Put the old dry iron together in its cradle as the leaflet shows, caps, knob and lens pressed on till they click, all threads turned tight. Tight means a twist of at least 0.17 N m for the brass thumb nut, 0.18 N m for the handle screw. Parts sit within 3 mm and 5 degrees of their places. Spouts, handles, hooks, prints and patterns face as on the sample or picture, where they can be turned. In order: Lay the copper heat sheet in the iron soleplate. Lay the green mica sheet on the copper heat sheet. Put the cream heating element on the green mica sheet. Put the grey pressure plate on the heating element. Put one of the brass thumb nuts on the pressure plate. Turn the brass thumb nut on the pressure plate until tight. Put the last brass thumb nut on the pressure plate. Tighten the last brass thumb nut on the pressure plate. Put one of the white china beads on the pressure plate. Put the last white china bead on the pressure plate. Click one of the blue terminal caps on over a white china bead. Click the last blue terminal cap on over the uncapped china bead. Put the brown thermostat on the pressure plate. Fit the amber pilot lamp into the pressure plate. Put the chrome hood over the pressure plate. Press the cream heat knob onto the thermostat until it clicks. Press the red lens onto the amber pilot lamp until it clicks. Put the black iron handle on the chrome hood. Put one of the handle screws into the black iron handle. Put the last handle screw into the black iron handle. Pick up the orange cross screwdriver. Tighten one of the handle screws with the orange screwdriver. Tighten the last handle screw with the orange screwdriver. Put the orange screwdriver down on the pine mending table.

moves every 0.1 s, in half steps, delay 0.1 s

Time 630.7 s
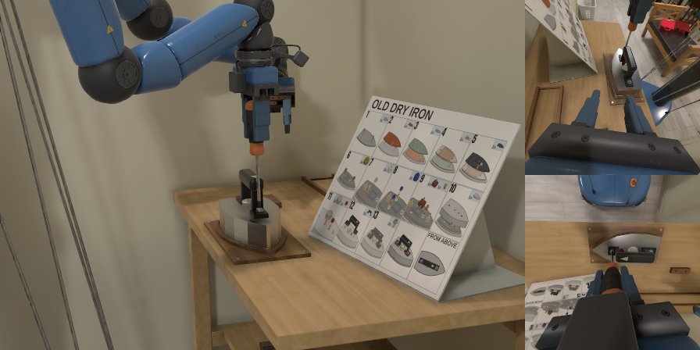C513 R496576647500600500456500590030e440538594 L504582708500562422400500500044e441522711

R500514500500584503500
R500514500500598503500
R500512500502604501500
R498512499500606500500
R498512499500606500500
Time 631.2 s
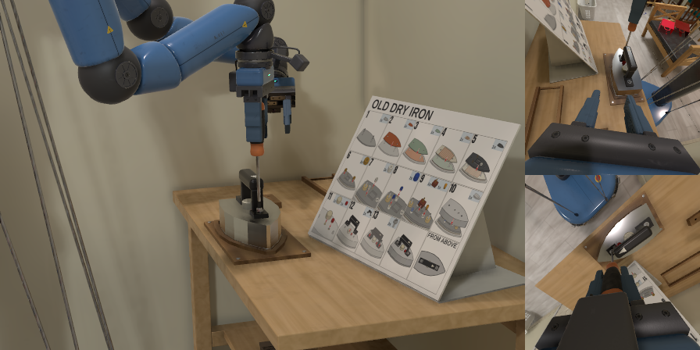C513 R496576646500600501541499591030e440538593 L504582708500562422400500500044e441522711

R500512500500606500500
R500512500502606501500
R500512500502606501500
R500514500502604501500
R500514500500604500500
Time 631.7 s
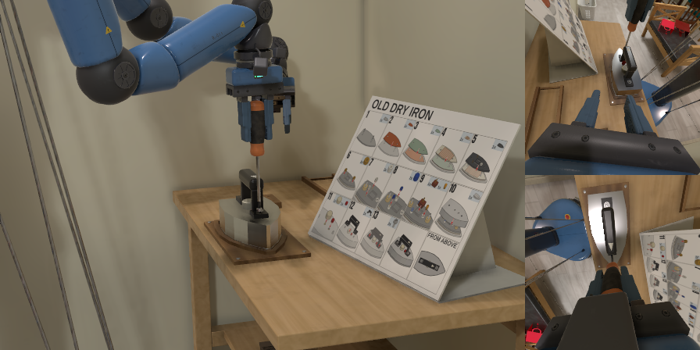C513 R496576647501600500599499515030e440538593 L504582708500563422400500500044e441522711

R498514499500606500500
R500514497502606501500
R500514497502606501500
R501514498502606501500
R501514498502606501500
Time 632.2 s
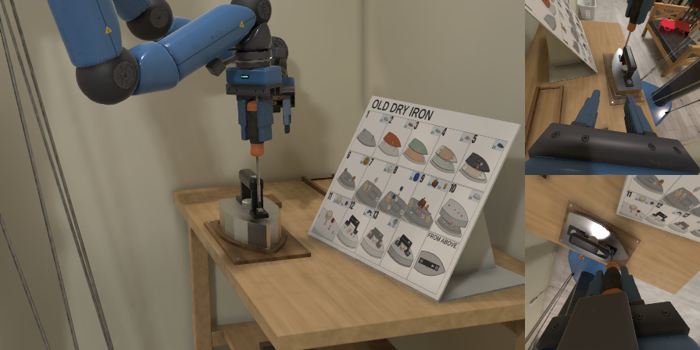C513 R496576646502600500573498432030e440538593 L504582708500562422400500500044e441522711

R498514499502606501500
R498514499500606500500
R498514499499606502500
R500514497500604503500
R500514497502606501500
